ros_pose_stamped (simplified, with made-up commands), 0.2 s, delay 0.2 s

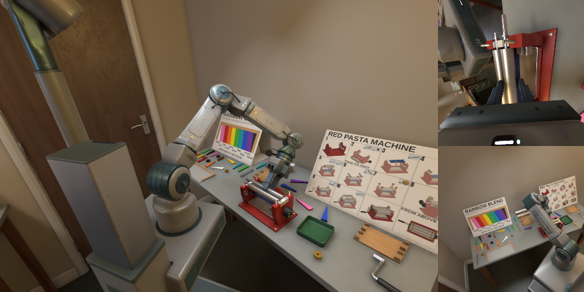R 313 -266 879, -63 36 -69, 60 -34 -72, 32. Base. Camera -367 -414 1371, 82 42 -38, 40 -91 -13
pose: {position: {x: 0.3131, y: -0.2660, z: 0.8788}, orientation: {x: -0.795, y: -0.463, z: 0.196, w: 0.339}}
gripper: {position: 0.0322}
base: {forward: 0.0000, left: 0.0000, turn_left: 0.000}

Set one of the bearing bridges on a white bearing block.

pose: {position: {x: 0.3176, y: -0.2692, z: 0.8837}, orientation: {x: -0.795, y: -0.463, z: 0.196, w: 0.339}}
